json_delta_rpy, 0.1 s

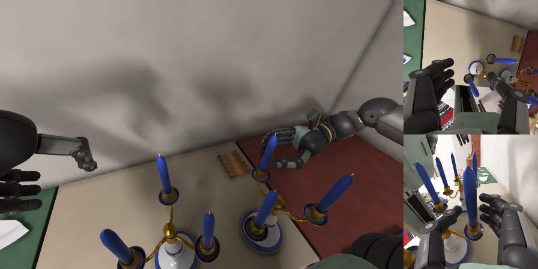R 368 -314 268, 1 98 -21, 100 -1 0, 33, tips 0 -27 145, 23 25 147, 0 25 147, -23 25 147. L 351 119 401, 32 -13 -94, 9 -98 17, 64, tips 0 42 145, 23 -40 147, 0 -40 147, -23 -40 147. Base. Camera 132 -30 620, 71 -25 -66, -34 -94 0

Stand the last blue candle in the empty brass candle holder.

{"right": {"position": {"x": 0.3, "y": -9.2, "z": 2.0}}}
